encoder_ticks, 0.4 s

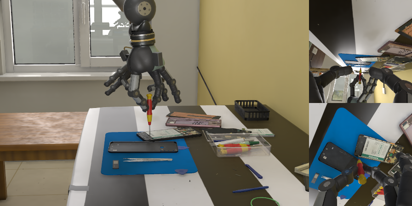R joints 84 4 -110 112 -73 -19 158, 356 33 798, 9 3 -100, 77 63 9, 5, tips 0 -12 144, 23 78 145, 0 11 146, -23 78 145. L joints 76 80 -120 112 -29 24 -63, 347 263 786, 0 -71 -70, 100 0 0, 29, tips 0 25 129, 23 -102 129, 0 -22 131, -23 -103 129. Torso joints 727. Base. Camera 307 -1061 1051, 6 97 -22, 100 -6 0
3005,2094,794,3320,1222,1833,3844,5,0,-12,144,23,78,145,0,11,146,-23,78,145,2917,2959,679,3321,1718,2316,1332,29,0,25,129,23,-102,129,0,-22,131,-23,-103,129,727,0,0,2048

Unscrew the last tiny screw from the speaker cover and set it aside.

3033,2116,757,3326,1303,1866,3401,0,0,6,135,23,78,145,0,-19,130,-23,78,145,2915,2956,678,3318,1720,2317,1332,29,0,25,129,23,-102,129,0,-22,130,-23,-102,130,728,0,0,2048
